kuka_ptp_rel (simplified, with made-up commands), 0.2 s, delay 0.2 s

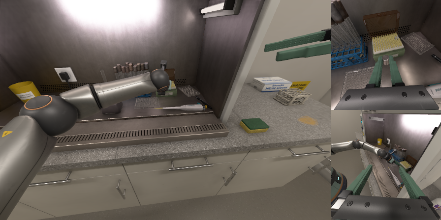R joints 67 71 -7 97 -52 86 -21, 385 -293 300, 45 84 -30, 89 -46 3, 80. L joints 100 0 -94 62 -127 60 65, 677 -61 70, 81 -14 -57, -17 -99 0, 18. Torso joints 228. Camera 126 -10 348, 79 -9 -60, -11 -99 0

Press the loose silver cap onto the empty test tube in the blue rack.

R: PTP_REL {A1 0.00, A2 -0.02, A3 -0.02, A4 0.06, A5 -0.03, A6 -0.03, A7 0.03}
L: PTP_REL {A1 2.71, A2 5.09, A3 -0.40, A4 5.73, A5 -2.79, A6 5.64, A7 4.86}
L: GRIP(0.3)
